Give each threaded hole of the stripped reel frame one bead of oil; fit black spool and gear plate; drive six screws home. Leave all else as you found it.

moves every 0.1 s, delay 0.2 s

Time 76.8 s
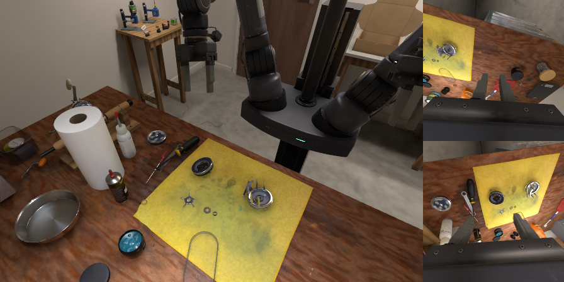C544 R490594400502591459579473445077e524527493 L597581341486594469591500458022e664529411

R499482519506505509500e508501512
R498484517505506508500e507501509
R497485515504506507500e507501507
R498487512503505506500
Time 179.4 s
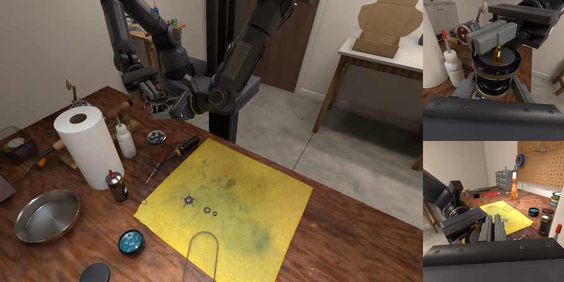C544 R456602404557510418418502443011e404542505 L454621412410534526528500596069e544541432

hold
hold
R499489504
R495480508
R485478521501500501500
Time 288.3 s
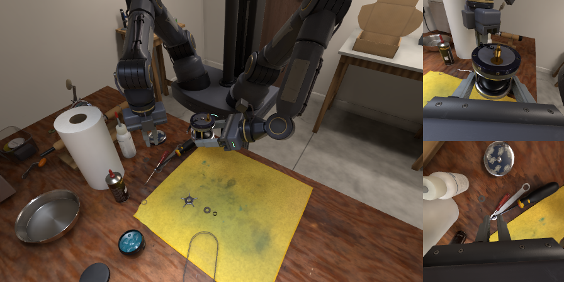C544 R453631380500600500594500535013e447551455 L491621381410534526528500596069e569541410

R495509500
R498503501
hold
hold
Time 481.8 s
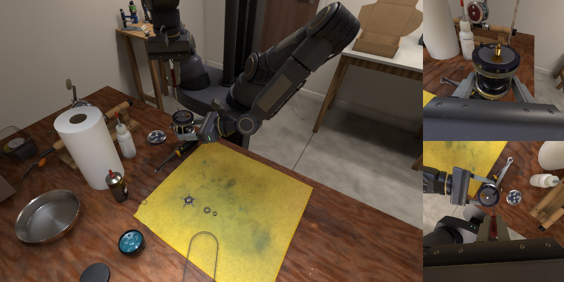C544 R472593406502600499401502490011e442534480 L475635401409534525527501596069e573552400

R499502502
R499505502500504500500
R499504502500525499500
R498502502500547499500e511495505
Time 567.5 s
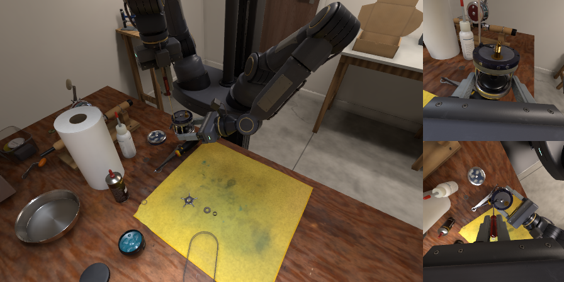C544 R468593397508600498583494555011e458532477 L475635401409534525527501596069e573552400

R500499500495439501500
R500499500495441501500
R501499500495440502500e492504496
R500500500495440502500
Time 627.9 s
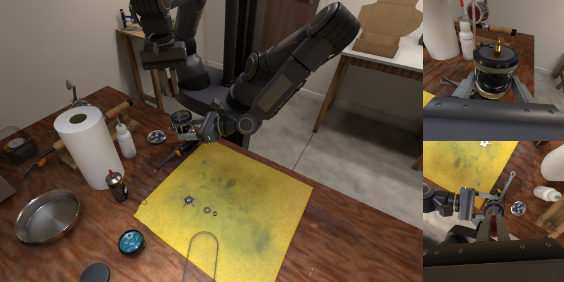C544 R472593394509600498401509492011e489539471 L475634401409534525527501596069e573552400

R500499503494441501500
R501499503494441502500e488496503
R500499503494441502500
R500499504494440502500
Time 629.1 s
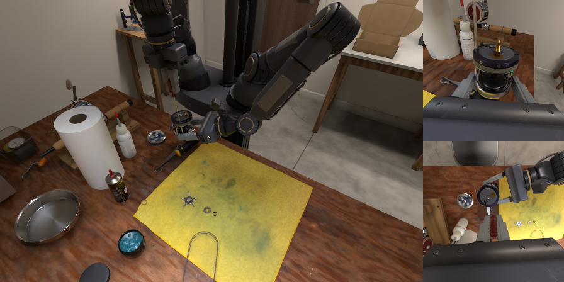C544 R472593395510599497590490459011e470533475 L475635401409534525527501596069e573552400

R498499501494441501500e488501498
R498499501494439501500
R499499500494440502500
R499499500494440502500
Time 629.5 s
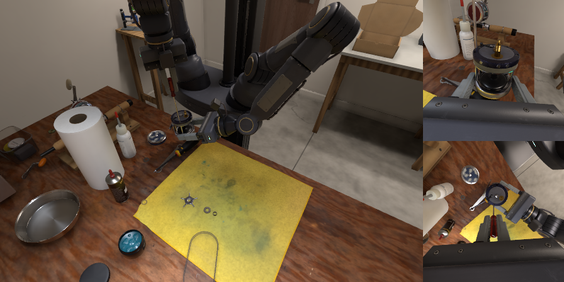C544 R472593395510599497589492545011e464533476 L475635401409534525527501596069e573552400

R499499500494441502500
R499500500494440502500
R500500500494440501500
R500499500494440501500e490503496
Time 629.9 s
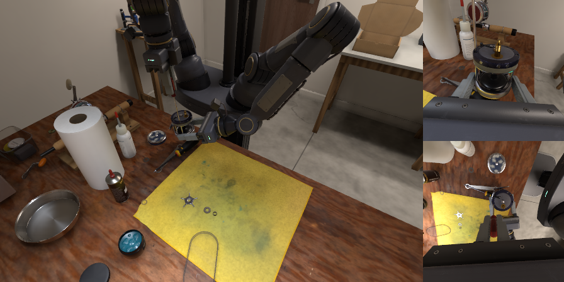C544 R471593395509600497520501598011e458534474 L475635401409534525527501596069e573552400

R501499501494440501500
R501499501494441502500
R501499501494441502500
R501499501494439502500
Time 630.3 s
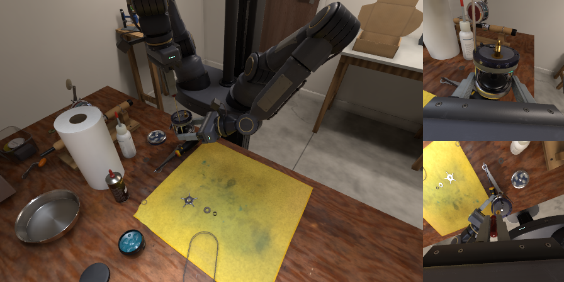C544 R472593394510599497436508577011e453535473 L475635401409534525527501596069e573552400

R501499501494444501500
R501499501497465500500
R500500502499487500500
hold
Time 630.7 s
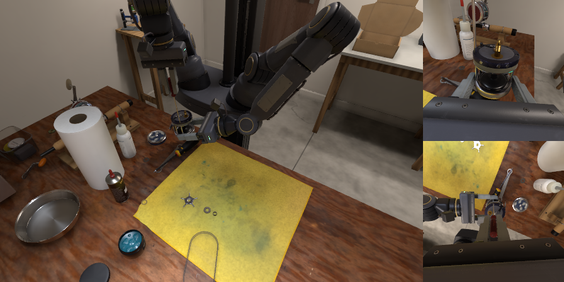C544 R472593394510599497401510504011e448537472 L475635401409534525527501596069e573552400

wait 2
R500499501
R500500501
R501504502
R500505502501514500500
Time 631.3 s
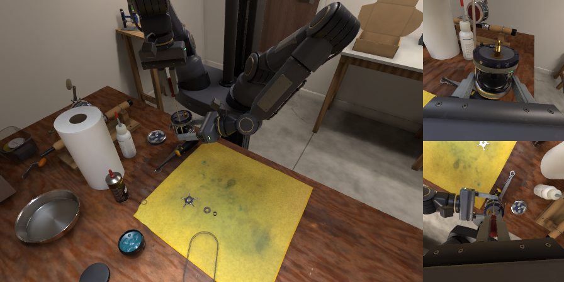C544 R472593394510599498400510499011e447537471 L475635401409534525527501596069e573552400

R499502502503537500500e510496502
R498501502505553499500
R498501502506559498500
R498502503506561498500
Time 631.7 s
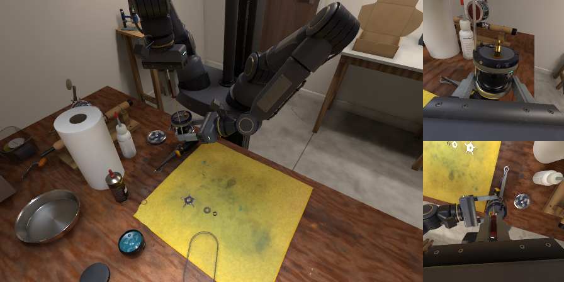C544 R472594394509600497406510534011e449536472 L475635401410534525527500596069e573552400

R499502503506562499500
R499501503506562499500
R499501503506562499500e516497502
R499501504506561499500
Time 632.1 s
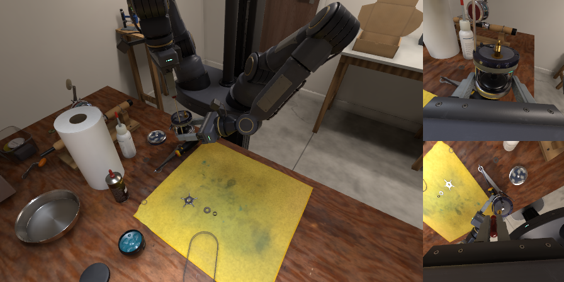C544 R472594394510599497468506595011e453535473 L475635401410534525527500596069e573552400

R500501504506560499500
R500502503506560498500
R501502503506560498500
R501502503506559499500
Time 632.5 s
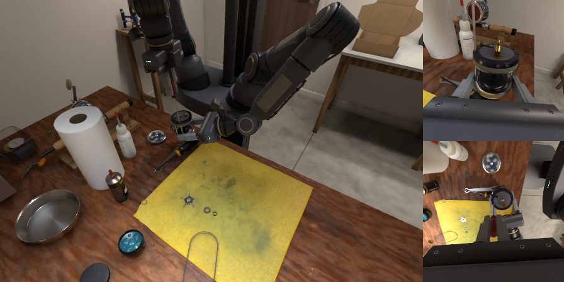C544 R472594395509600497555497584011e459533475 L475635402410534525527500596069e573552400

R501501503506559499500e518500500
R502501503506562498500
R502501502506560498500
R501501502506560498500
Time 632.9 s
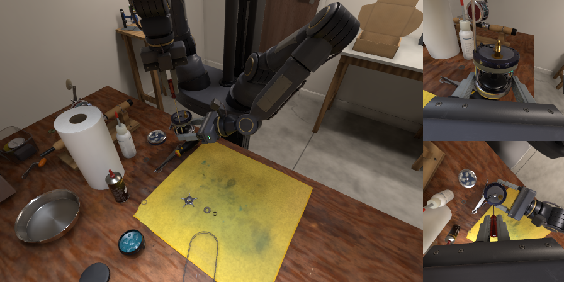C544 R472594395509600497599491510011e465532475 L475635401410534525527500596069e573552400

R501501501506561498500
R501502501506560498500
R502502501506561498500e520504496
R501501501506562498500
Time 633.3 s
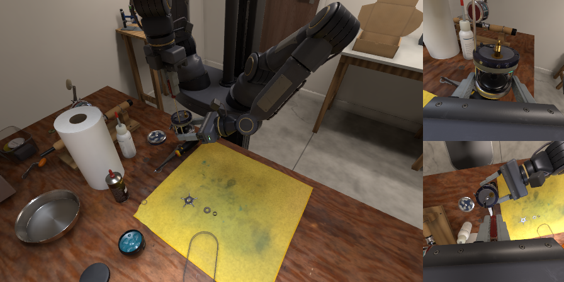C544 R473594395510599497570491429011e471533475 L475635401409534525527500596069e573552400

R501501500506562499500
R500501500506561498500
R500502500506561498500
R499502500506562498500
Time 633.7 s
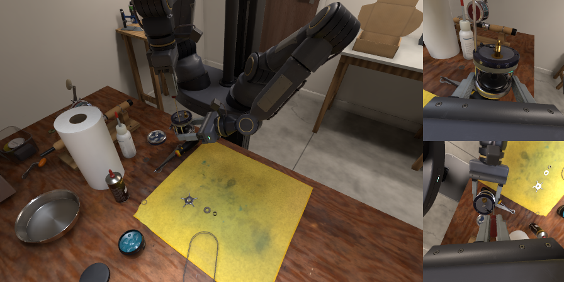C544 R473594394509600497488498401011e479534474 L475635401409534525527500596069e573552400

R499501500506560498500e518509493
R499501501506561499500
R499502501506561499500
R499500501504548499500
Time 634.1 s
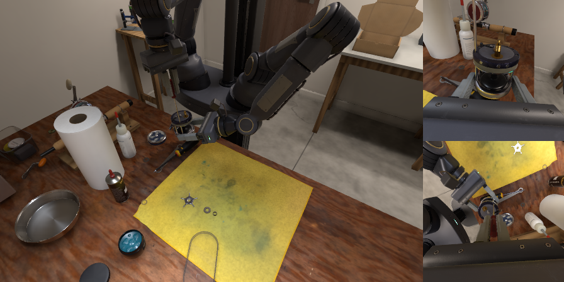C544 R472594394510599498415507447011e485537472 L475635401410534525527500596069e573552400

R499497502502524499500
R500495502499493500500
R500496502496464501500
R501498502495447502500
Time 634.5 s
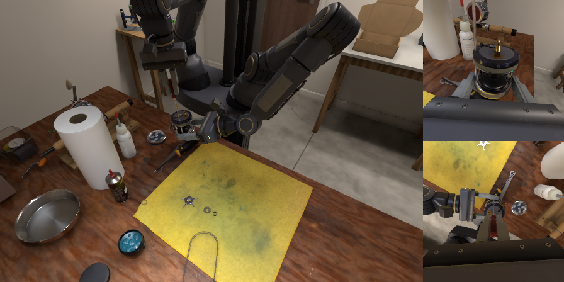C544 R472593394510599498401510497011e489539470 L475634401409534525527501596069e573552400

R501499503494441502500
R501499503494439501500e487495504
R500499503494441501500
R500499503494439502500
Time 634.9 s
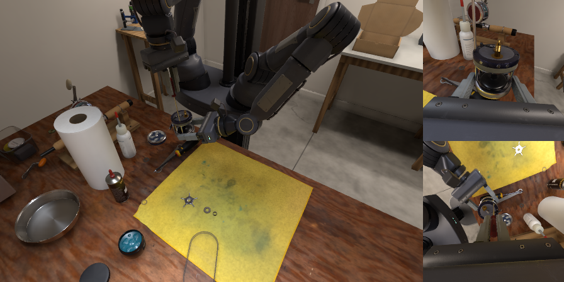C544 R473593394509600497431504428011e484537472 L475635401409534525527501596069e573552400

R500499503494441502500
R499499504495440502500
R499499503495441501500
R499499503494441501500e487497501
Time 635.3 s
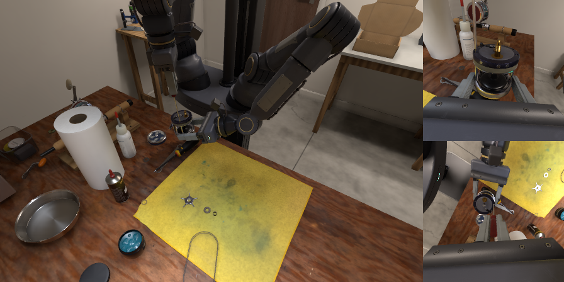C544 R473593395509600497514496401011e478534474 L475635401409534525527501596069e573552400

R498499503494441502500
R499500503494441502500
R498500502494440501500
R498499502495440501500
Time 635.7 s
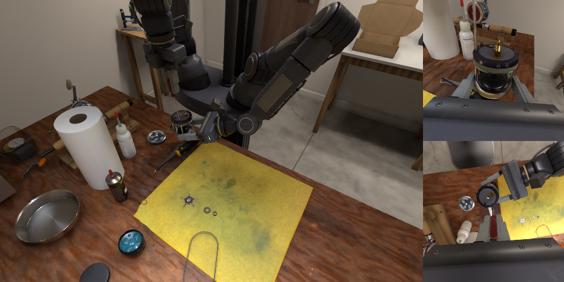C544 R472593395509600497585491449011e472533475 L475635401409534525527501596069e573552400

R498499501494440502500
R498499501494441502500e489501499
R498499501494440502500
R499500500494440502500
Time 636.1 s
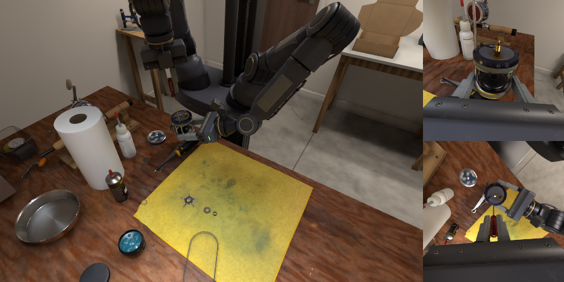C544 R472593395510600497593492535011e464532475 L475635401409534525527501596069e573552400

R499500500494441502500
R499499500494440502500
R500498500494440501500
R500499500494441501500
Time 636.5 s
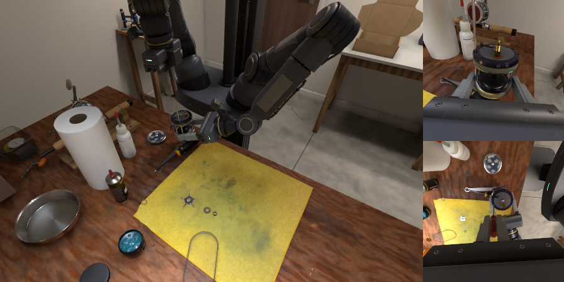C544 R471593395509600497531500595011e459533475 L475635401409534525527501596069e573552400

R500499500494440502500e491504496
R501499500494439502500
R502499501495441502500
R501500501494440502500
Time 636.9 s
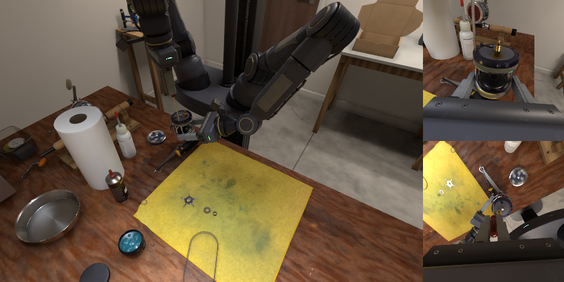C544 R471593394509600497445508583011e453535474 L475635401409534525527501596069e573552400

R501500501494439501500
R501499502496453501500
R500499502498477501500
hold
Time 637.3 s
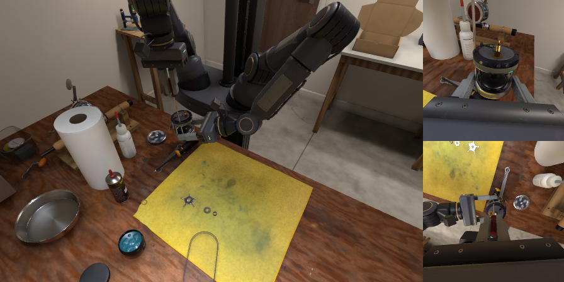C544 R472593394509600497401510511011e449537472 L475635401409534525527501596069e573552400

hold
R501502501
R501505501500504500500
R500504502502524499500e507497501
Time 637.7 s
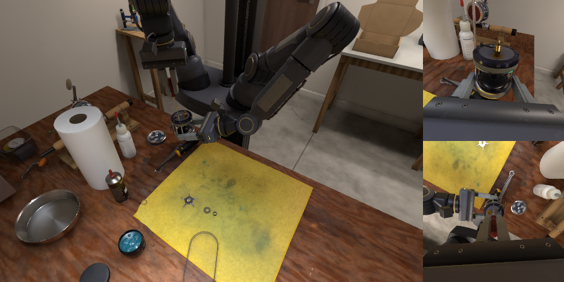C544 R472593394509600497400509500011e447537472 L475635401409534525527501596069e573552400

R498502503504547498500
R498501503505558498500
R499501503506560498500
R499501502506561498500
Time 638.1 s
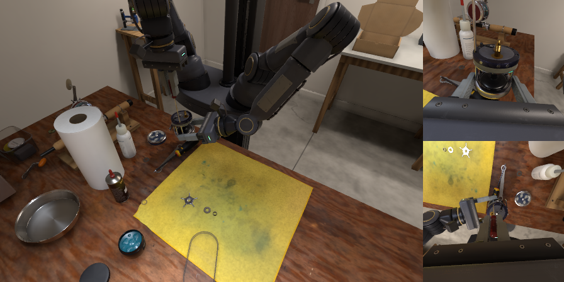C544 R472594394510599497411510544011e450536473 L475635401409534525527500596069e573552400

R499501503506561498500
R499501503506562498500
R500501503506562498500e516497502
R500502504506562498500
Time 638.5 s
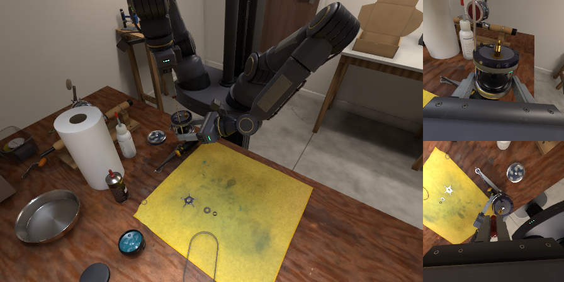C544 R471594394510599497478505598011e454534474 L475635401409534525527500596069e573552400

R501501504506560499500
R501501503506560499500
R501501503506561498500
R501502503506561498500
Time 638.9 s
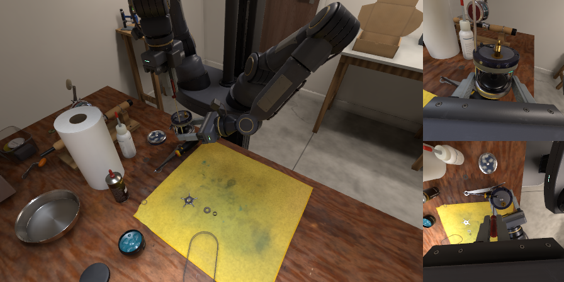C544 R472594395509600497563496578011e460533475 L475635401409534525527500596069e573552400

R501502503506561498500e518500500
R502501502506560498500
R502501502506561499500
R501501501506562499500
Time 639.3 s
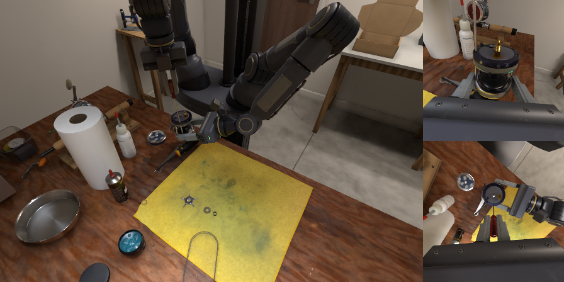C544 R472594395510599497600490500011e466532476 L475635402410534525527500596069e573552400

R501501501506562498500
R501501501506560498500
R501501501506561498500
R501502500506560499500e519506495
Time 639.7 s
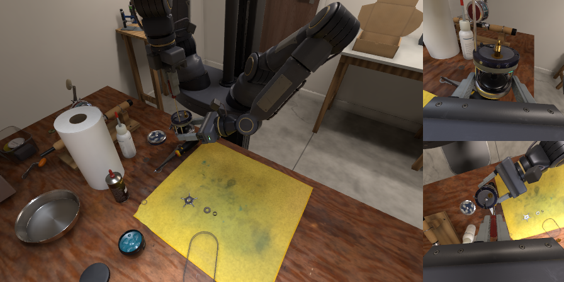C544 R473594395510599497561492421011e473533475 L475635402410534525527500596069e573552400

R500502500506561499500
R500501500506561498500
R499501501506561498500
R499501501506561498500e518509494
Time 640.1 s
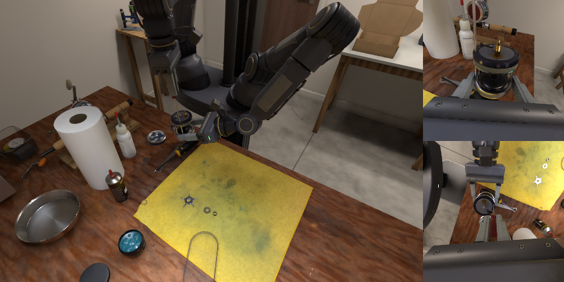C544 R473594394509600497477499403011e480535474 L475635401410534525527500596069e573552400

R499502501506561498500
R499502501506561499500
R499501501506558499500
R499498501503535499500
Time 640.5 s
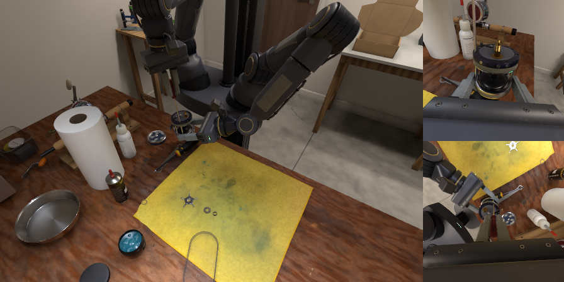C544 R473594394510599497410507458011e486538472 L475635401410534525527500596069e573552400

R499496502501510500500
R500496503498478500500
R501497503496453501500
R501498502494443502500e489494503
